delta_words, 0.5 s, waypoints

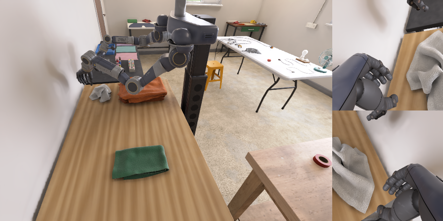R -514 555 1219, -1 100 -2, -64 -2 -77, 30, tips 15 25 124, 21 69 125, 4 69 125, -12 70 122, -27 71 109. L -509 543 966, -2 100 1, 80 2 -60, 29, tips 15 -25 124, 21 -69 125, 4 -69 125, -12 -69 122, -28 -72 110. Base. Camera 1507, 2 62 78, 100 -4 0

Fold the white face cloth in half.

R left 13 down 16 near 12 tipaway 1 ccw 9 tipright 1 close 1t500500500i500501500m500500500r500499500l500500500 L left 30 down 28 away 39 cw 13 tipright 1 close 1t500500500i500500500m500500500r500500500l500500500 B500500500
